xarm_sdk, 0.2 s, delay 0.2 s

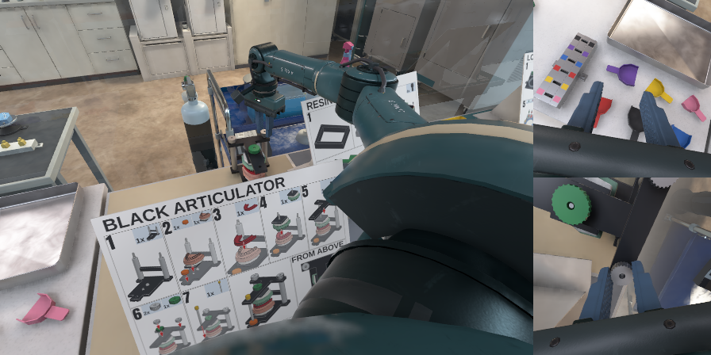R 521 -552 992, 0 0 -100, 100 1 0, 24. L 541 388 1139, 68 -19 -71, -26 -97 1, 43. Base. Head -49 43. Camera 84 -62 1419, 48 -55 -69, -75 -66 0
right.set_servo_cartesian([520.8, -552.0, 992.2, 179.8, 0.1, 90.8])
right.set_gripper_position(182)
left.set_servo_cartesian([541.4, 388.5, 1139.2, 179.6, -44.7, -14.7])
left.set_gripper_position(334)
base.move(0.0, 0.0, 0.0)
head.move(-48.8, 43.3)

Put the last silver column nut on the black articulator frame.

right.set_servo_cartesian([515.1, -551.6, 989.3, 180.3, 0.2, 90.7])
right.set_gripper_position(0)
left.set_servo_cartesian([541.2, 388.2, 1139.3, 179.6, -44.7, -14.8])
base.move(-0.1, 0.0, 0.0)
head.move(-48.7, 43.3)
